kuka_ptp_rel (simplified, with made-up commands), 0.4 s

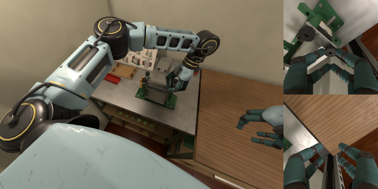R joints 84 73 -68 128 -82 104 -4, 371 -266 214, 0 0 -100, -51 -86 0, 32, tips 19 -24 131, 19 24 131, -19 24 131, -19 -25 131. L joints 101 11 -100 76 -69 101 -64, 448 40 178, -26 19 -95, -62 -79 1, 19, tips 19 16 131, 19 -18 131, -19 -6 127, -19 6 127. Torso joints 712. Base. Head 29 56. Camera 117 32 560, 49 27 -83, 48 -88 0

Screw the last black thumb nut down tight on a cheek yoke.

R: PTP_REL {A1 0.01, A2 -0.13, A3 -0.03, A4 -0.08, A5 -0.03, A6 0.03, A7 0.05}
R: GRIP(32.0)
L: PTP_REL {A1 1.64, A2 1.94, A3 0.08, A4 11.04, A5 -12.84, A6 -3.13, A7 -42.12}
L: GRIP(3.6)
L: SET_thumb({thumb_x -0.7, thumb_y 2.7, thumb_z 1.3})
L: SET_index({index_x 0.0, index_y -1.6, index_z 0.8})
L: SET_middle({middle_x 0.0, middle_y -2.4, middle_z 1.5})
L: SET_ring({ring_x 0.0, ring_y 1.5, ring_z 1.6})
